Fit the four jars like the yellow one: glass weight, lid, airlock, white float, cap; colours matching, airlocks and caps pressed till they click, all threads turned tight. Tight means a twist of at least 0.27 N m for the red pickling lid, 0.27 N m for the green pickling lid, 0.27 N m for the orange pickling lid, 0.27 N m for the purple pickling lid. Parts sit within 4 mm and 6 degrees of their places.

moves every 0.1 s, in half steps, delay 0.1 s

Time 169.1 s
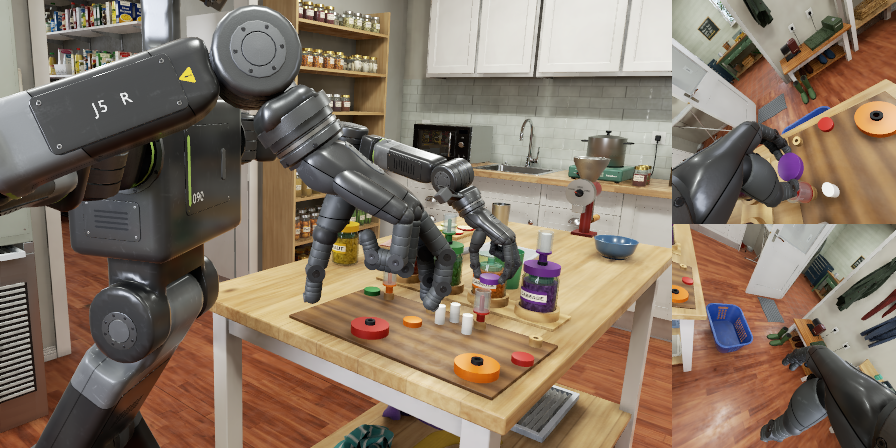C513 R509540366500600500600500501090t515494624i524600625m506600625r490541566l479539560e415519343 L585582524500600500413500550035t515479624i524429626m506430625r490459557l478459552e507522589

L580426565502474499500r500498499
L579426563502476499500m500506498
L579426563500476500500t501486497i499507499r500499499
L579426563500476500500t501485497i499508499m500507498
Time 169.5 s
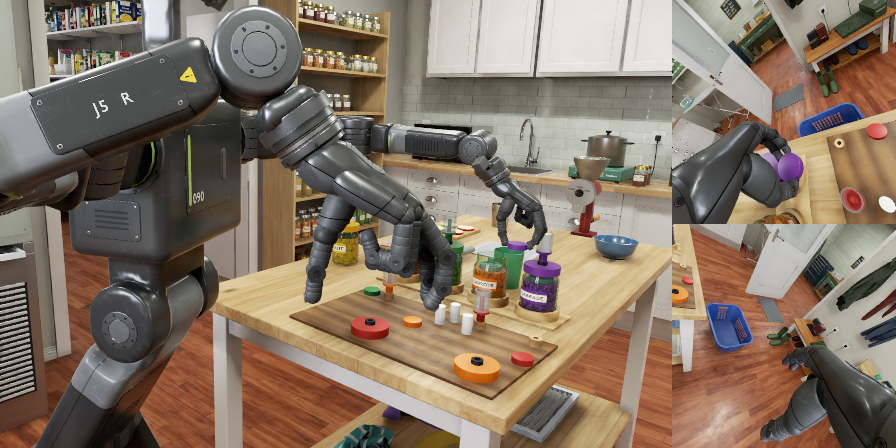C513 R509540366500600500600500501090t515494624i524600625m506600625r490541566l479539560e415519343 L604565539499600500405500532034t515479624i524429625m506431625r490457556l478458551e512517583

L577430564502474499500
L571452557501478498500
L561478548501480498500i499508498
L536510532
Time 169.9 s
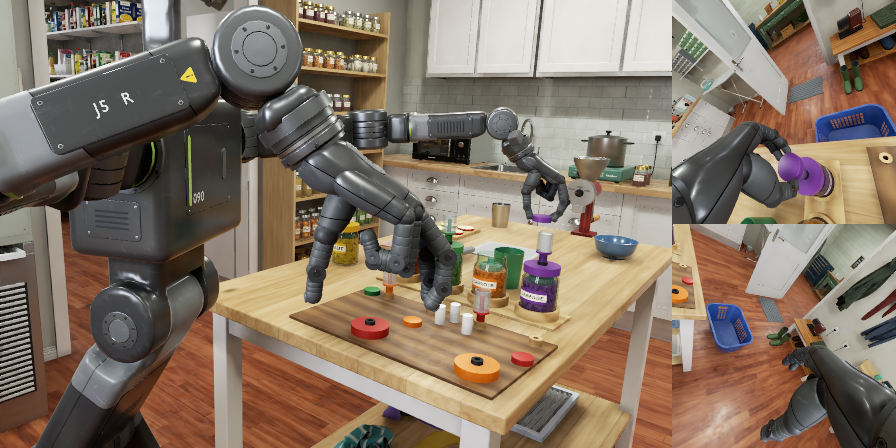C513 R509540366500600500600500501090t515494624i524600625m506600625r490541566l479539560e415519343 L620555551499600499401500516034t515479624i524429626m506431625r490457556l478458551e520513571

L514528515502494499500
L502524506
hold
hold
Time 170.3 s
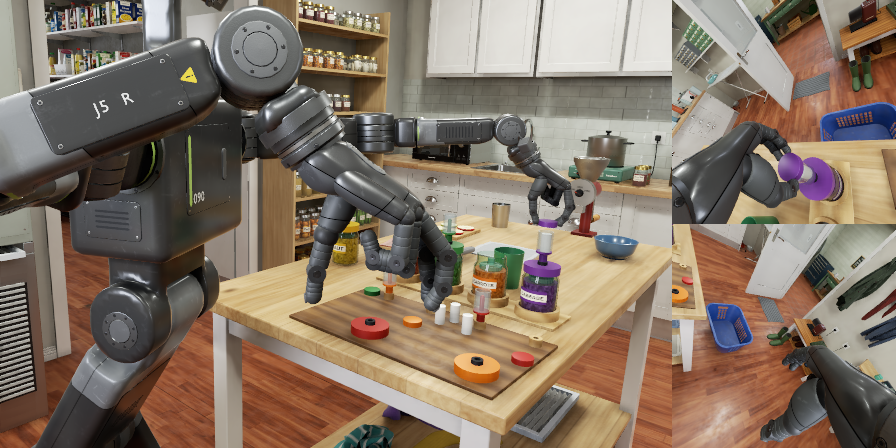C513 R509540366500600500600500501090t515494624i524600625m506600625r490541566l479539560e415519343 L622560552499600500401499513034t515479624i524429625m506431625r490457556l478458551e521515569

hold
hold
L498500501
hold
L498500499
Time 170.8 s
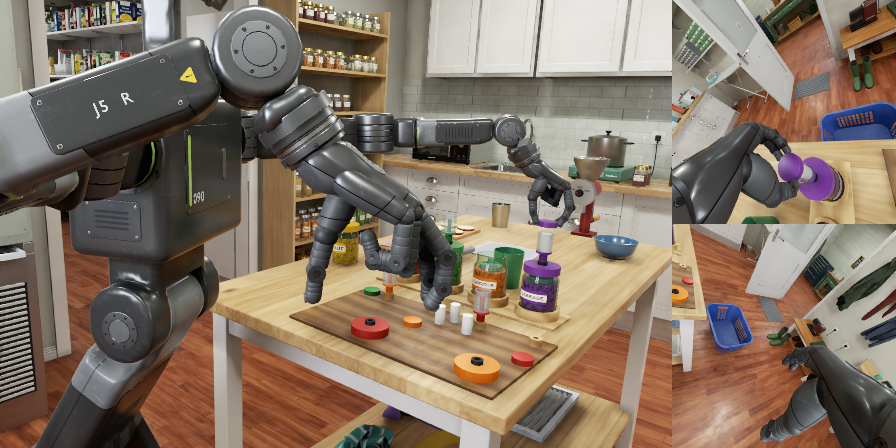C513 R509540366500600500600500501090t515494624i524600625m506600625r490541566l479539560e415519343 L622560552500600500401500513034t515479624i524429625m506431625r490457556l478458551e521515569

hold
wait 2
L497504503499500498500
Re502500499 L495512505499500496500e493500512
L495516505
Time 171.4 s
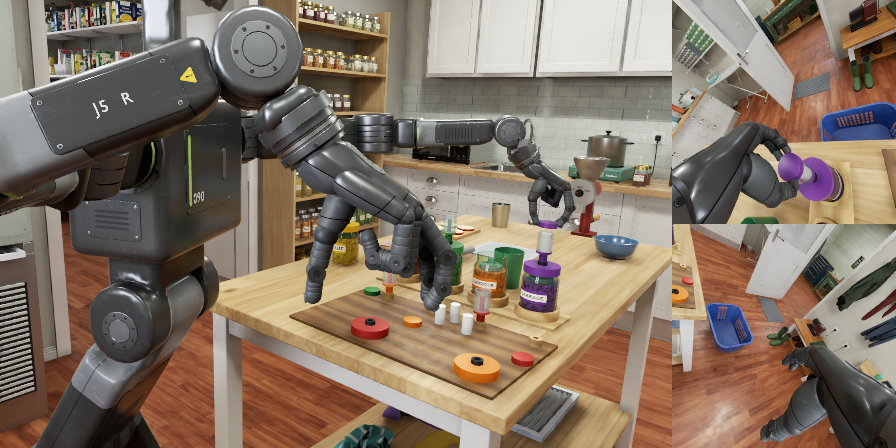C513 R509540366500600500600500501090t515494624i524600625m506600625r490541566l479539560e415519343 L622560552500600500401500513034t515479624i524429625m506431625r490457556l478458551e521515569

L497516505501500498500
L498514501
L498510501
hold
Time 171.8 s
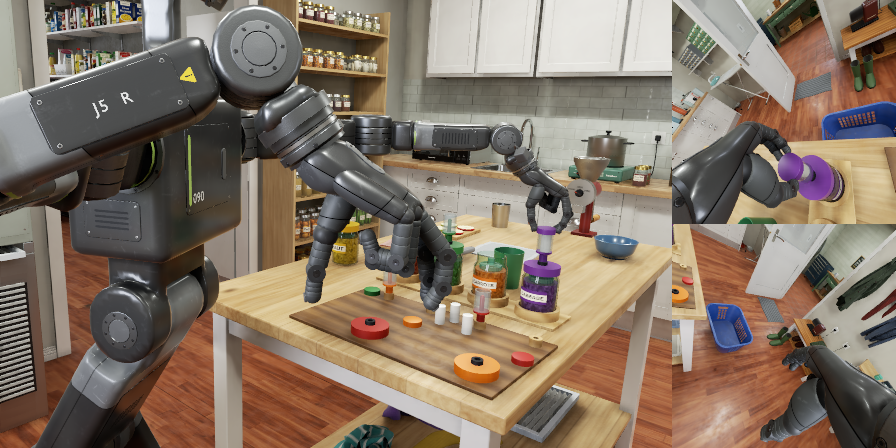C513 R509540366500600500600500501090t515494624i524600625m506600625r490541566l479539560e415519343 L621564553502600501401502514034t515479624i524429625m506431625r490457556l478458551e520516571

L498500501
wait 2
Lt503475494i498513497m500511496r500500501
L498500501t505464488i498519495m499517494
L498502501t505463487i498519494m499517493
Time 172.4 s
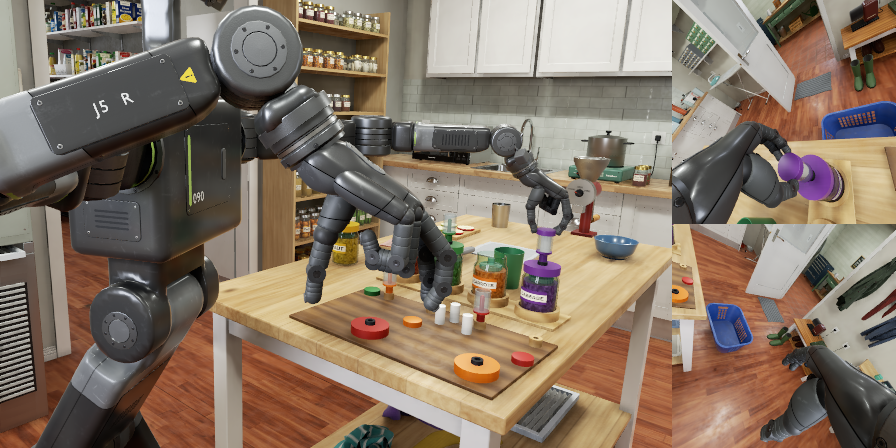C513 R509540366500600500600500501090t515494624i524600625m506600625r490541566l479539560e415519343 L622565553502600501401502513034t515479624i524429625m506431625r490457556l478458551e520517571

L498508501i498520494r500499500
L498512501t504463487
L498514501
L498518501
